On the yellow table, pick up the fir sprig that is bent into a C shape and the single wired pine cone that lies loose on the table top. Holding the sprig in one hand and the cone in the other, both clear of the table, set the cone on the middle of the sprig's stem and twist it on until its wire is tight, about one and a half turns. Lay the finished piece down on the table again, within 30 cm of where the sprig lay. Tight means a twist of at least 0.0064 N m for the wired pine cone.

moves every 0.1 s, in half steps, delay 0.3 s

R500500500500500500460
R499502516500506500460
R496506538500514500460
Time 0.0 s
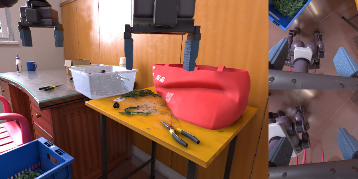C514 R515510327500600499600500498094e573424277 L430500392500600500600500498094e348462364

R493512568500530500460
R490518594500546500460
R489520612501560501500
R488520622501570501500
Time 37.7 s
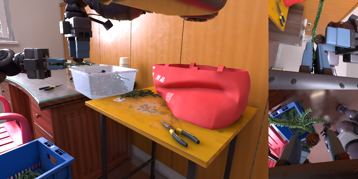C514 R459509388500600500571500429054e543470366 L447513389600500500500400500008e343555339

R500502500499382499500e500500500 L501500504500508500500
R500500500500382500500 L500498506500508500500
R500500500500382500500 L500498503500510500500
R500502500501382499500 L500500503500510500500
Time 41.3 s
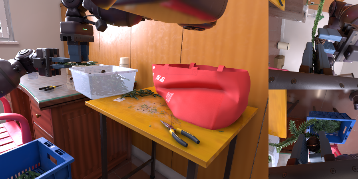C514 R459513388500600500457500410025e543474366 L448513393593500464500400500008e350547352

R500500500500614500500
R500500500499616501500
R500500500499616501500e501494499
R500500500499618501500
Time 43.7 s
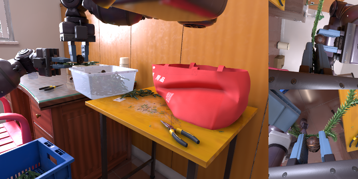C514 R460513388500600500584500555025e543473366 L448513393593500464500400500008e350547352

R500500500499534501500
hold
hold
hold
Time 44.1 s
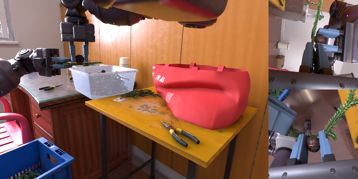C514 R460513388501600500592499539025e543473366 L448513393593500464500400500008e350547352

L500500500500500500536
hold
hold
hold
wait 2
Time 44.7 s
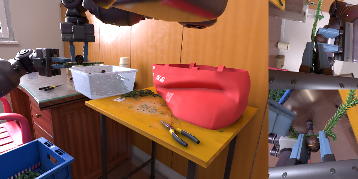C514 R460513388500600500593500536025e543474366 L448513393593500464500400500012e350547353

hold
hold
R504500507 L492500503
R510502518 L475500509
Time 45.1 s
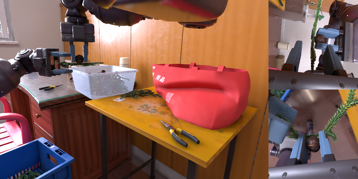C514 R459513388500600500593500536025e543474366 L448513393593500464500400500044e350547353

R518506534 L452500518
R525510549 L437500525
R535516567 L435500527
R544524584 L447500521
R550538593e504508496 L465502513
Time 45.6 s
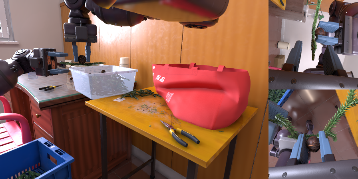C514 R462513393500600499593500536025e544474365 L442513396593500464500400500044e345547352

R551552597503500500500 L483500506
R551568594 L496500501
R547586587
R539598577
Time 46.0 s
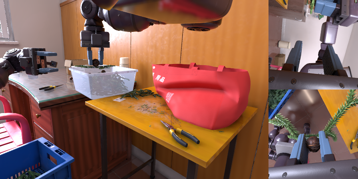C514 R471520410500600499593501536025e545476364 L432513400593500464500400500044e341546352

R535604570
R531604560
R525602549e475542512
R516594535
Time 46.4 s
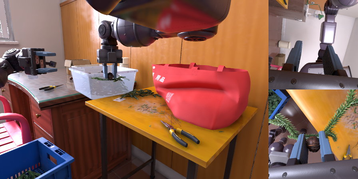C514 R480537427500600499593500536025e541485366 L432513400593500464500400500044e341546352

R510578524
R503560511
R501544504
R499526501
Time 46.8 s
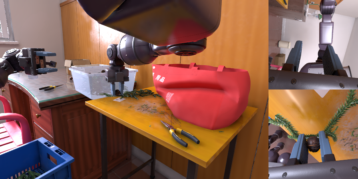C514 R485557436500600499593500537025e536494368 L432513400593500464500400500044e341546352

hold
R499504499
hold
hold
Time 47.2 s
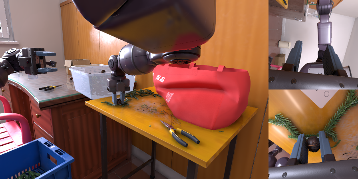C514 R486565437500600500593500537025e535497368 L432513400593500464500400500044e341546352

R501504499500500500525
hold
hold
hold
R500500500
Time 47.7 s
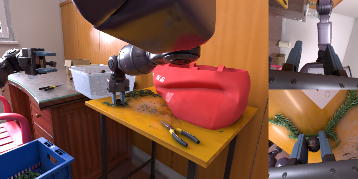C514 R486565437500600501593500537025e535497368 L432513400593500464500400500044e341546352

hold
R499488499
R499476499
R500454497
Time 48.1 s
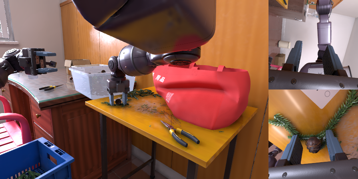C514 R486565436500600500593500537050e535497368 L432513400593500464500400500044e341546352

R500432492
R501416482e524454493
R498410473e527450490
R499418469e527456487
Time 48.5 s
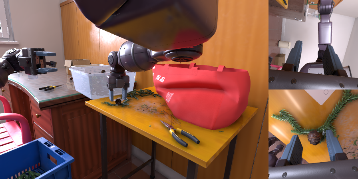C514 R486557436500600500593500537050e537493367 L432513400593500464500400500044e341546352

R501436470e522468488
R501460479
hold
hold
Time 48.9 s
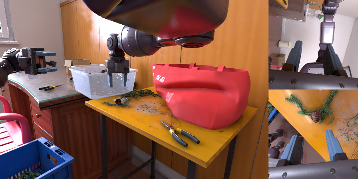C514 R485541431500600501593500537050e541486366 L432513400593500464500400500044e341546352

R500500500
hold
R507502490500504500460
R521508473500510500460
R540516450499522501460
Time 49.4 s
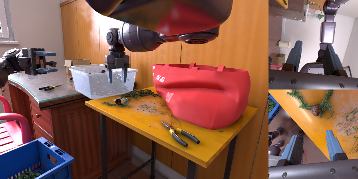C514 R486538429500600500593500536050e543483364 L432513400593500464500400500044e341546352

R557520430499536501500
R566526414499548501473
R572530408500554500500
R573538407500556500500
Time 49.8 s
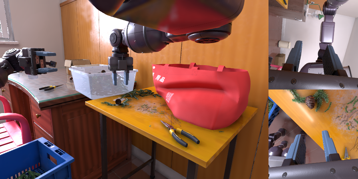C514 R493540420500600500597500522022e551482356 L432513400593500464500400500044e341546352

R572544408497556500500e552464417
R568552413497550500500
R562556421500538500500
R550556434500522500500
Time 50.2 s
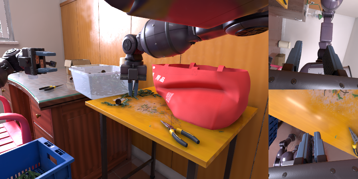C514 R505546403500600501599500489008e561479343 L432513400593500464500400500044e341546352

R537548453
R521532473499502501500
R511516488
hold
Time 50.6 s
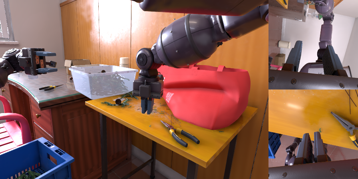C514 R517557388500600500594500466008e568473330 L432513400593500464500400500044e341546352

hold
hold
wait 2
R499500501
hold
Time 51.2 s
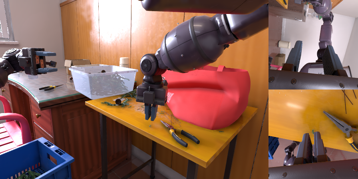C514 R519560385500600500594500466008e569473327 L432513400593500464500400500044e341546352

R499500501
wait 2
R500510500
R500522497
R500530497
R501530499
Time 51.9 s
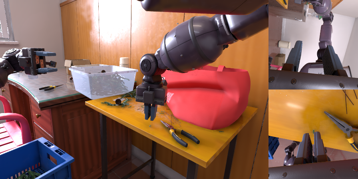C514 R519560386500600500594500466008e569473327 L432513400593500464500400500044e341546352

R503524500
R501518499500504500500
R500508500500518500500
R500504500500538500500
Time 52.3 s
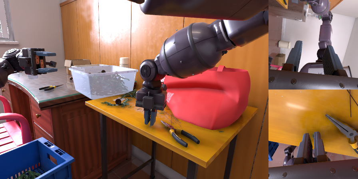C514 R519566385500600500594500466008e569477328 L432513400593500464500400500044e341546352

R500504500500564500500
R500500500500586500500
R499500499500594500500e500500500
R500500500500596500500
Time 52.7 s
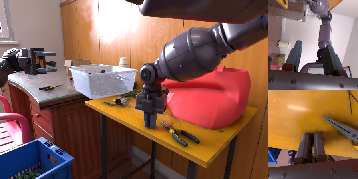C514 R519567385500600500586500449008e569478328 L432513400593500464500400500044e341546352

R500500500499596501500
R500500500499596501500
R500500500500596500500
R499500501501594501500
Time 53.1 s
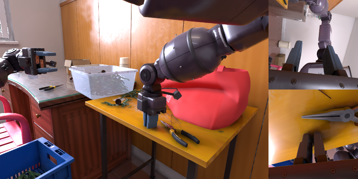C514 R519567385500600500537500407008e569479328 L432513400593500464500400500044e341546352

R500500500501578501500
R500500500500556500500e501498501
R500502500500530500500
R499502501500512500500
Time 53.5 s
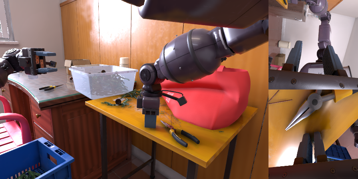C514 R519567385500600500472500404008e569480327 L432513400593500464500400500044e341546352

R499500501
hold
hold
R500492500
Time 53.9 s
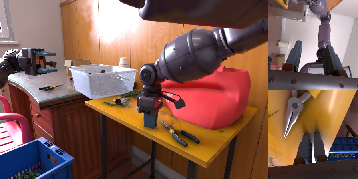C514 R519567385500600500454500411008e569480327 L432513400593500464500400500044e340546352

R500480500
R500464500
R501452499
R501442499
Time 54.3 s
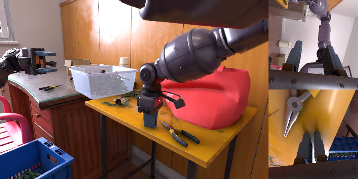C514 R519566385500600500454500411008e569479327 L432513400593500464500400500044e340546352

R500438500
R500444500
R500458500
R500476500
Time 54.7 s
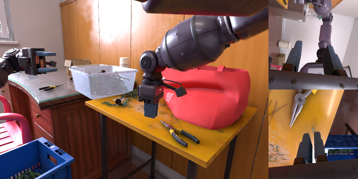C514 R519554385500600500454500411008e570472325 L432513400593500464500400500044e341546352

hold
hold
hold
hold
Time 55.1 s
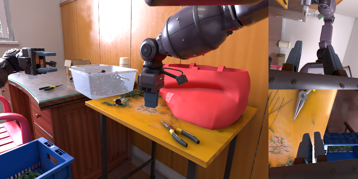C514 R519549385500600500454500411008e570468324 L432513400593500464500400500044e341546352

R500490500500500500540
R500480500500500500540
R500474500500500500540
R500478500500500500532
R500486500
hold
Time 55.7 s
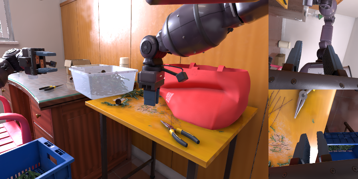C514 R519545385500600500454500411032e570467323 L432513400593500464500400500044e340546352

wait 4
R501502499
hold
hold
hold
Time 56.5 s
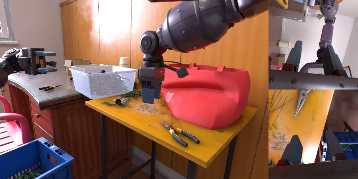C514 R519543385500600500454500411050e570466323 L432513400593500464500400500044e341546352

hold
hold
hold
hold
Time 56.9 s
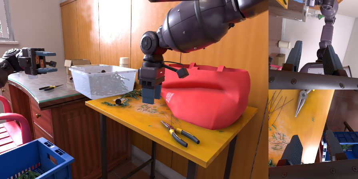C514 R519544385500600500454500411050e571466323 L432513400593500464500400500044e341546352

hold
hold
hold
hold
